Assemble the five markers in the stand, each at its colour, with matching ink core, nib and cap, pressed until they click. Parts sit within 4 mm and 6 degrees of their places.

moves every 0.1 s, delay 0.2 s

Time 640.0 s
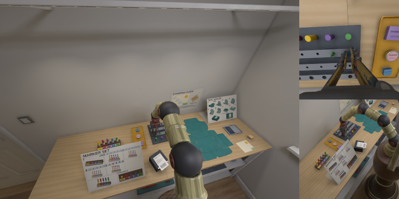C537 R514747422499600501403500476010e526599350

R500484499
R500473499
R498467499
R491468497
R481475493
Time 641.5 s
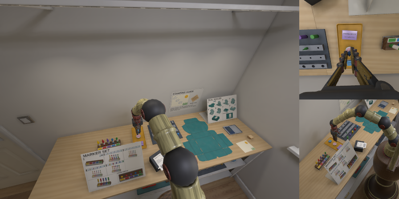C537 R466725409500600501403500474010e504586336

R452492487500499501500
R452492486
R451492486
R451492486500499501500
R451493486
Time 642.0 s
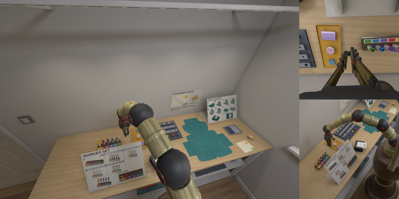C537 R442721403500600501404500473010e491589332

R452492487
R458493488
R466493490
R477495493
R487496496
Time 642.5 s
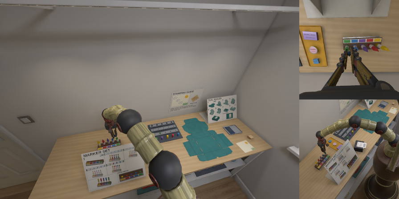C537 R418719396500600501404500472010e480594328

R495497497
hold
hold
hold
hold
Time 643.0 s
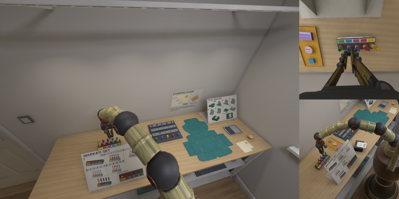C537 R414718395499600501404499472010e478595327

hold
R502498500
R503498500
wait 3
R501505499
R501511499
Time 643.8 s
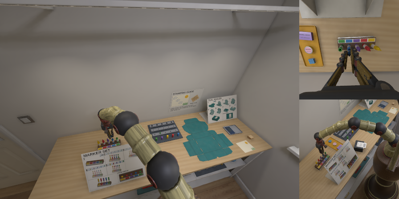C537 R414718396499600501404499472010e478595327

R502513499
R501509500
R501506500
R502505499
R502505499
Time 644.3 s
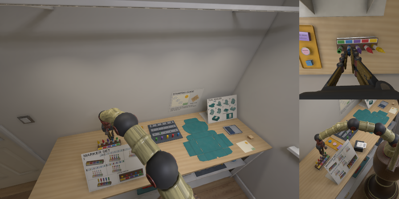C537 R414725396499600501404499472010e477599329

R502506499
hold
hold
hold
hold
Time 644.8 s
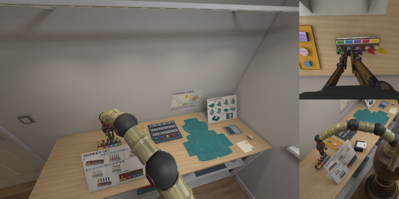C537 R414727396499600501404499472010e476601329

R502502498
R502505498
R502508498
R503510498
R503510497499499500500
R503508497
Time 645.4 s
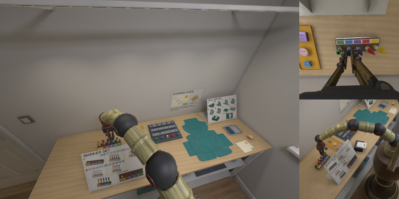C537 R413728396499600501404499472010e475601330

R502504498
R502500499
R502495499
R502491498
R502490498
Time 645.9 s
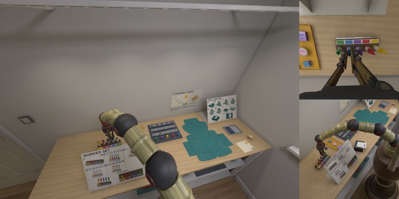C537 R414727396499600500404499472010e476601330

hold
hold
hold
R501501500
R501504499500500500513
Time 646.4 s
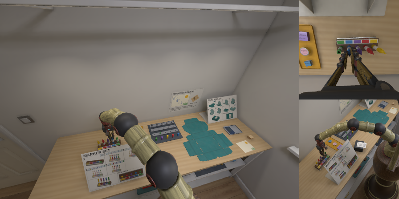C537 R414725396499600500404499472010e477599329

R502504499
R502501499
hold
R501498499
hold
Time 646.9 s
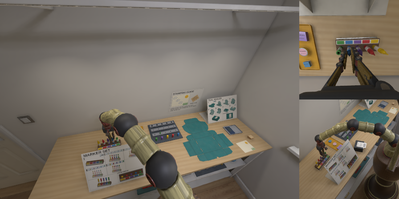C537 R414727396499600500404499472019e477601329

hold
hold
hold
R502491499
R502483499
R502472499
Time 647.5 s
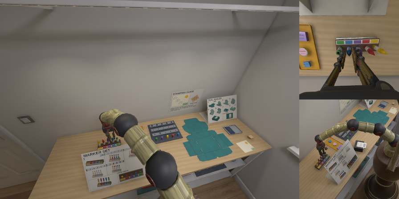C537 R414726395499600500404499472023e477600329

R504468499
R511471502
R522482505
R536494509
R547501512
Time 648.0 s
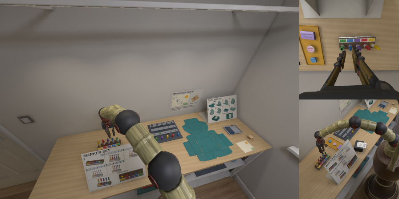C537 R419714397499600501404499471023e481591328

R553507512
R554509512500501499500
R553510512
R552510512
R552509513
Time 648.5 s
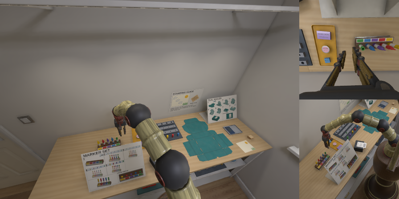C537 R444718404499600500404499472023e493587331

R554510512500501500500
R554509512
R553509512
R553510512500501499500
R553510513
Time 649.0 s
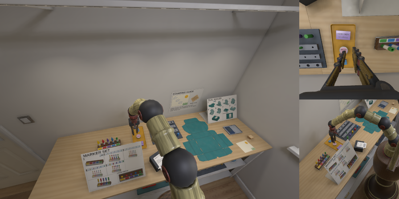C537 R472724411498600500404498473023e506586337

R553510513
R553510512
R553510512501501499500
R552510512
R552510513
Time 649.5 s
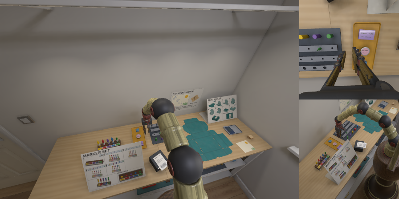C537 R500731418499600500403499474023e520588343

R551509513
R546508511
R539507509
R527504506501501499500
R516502502
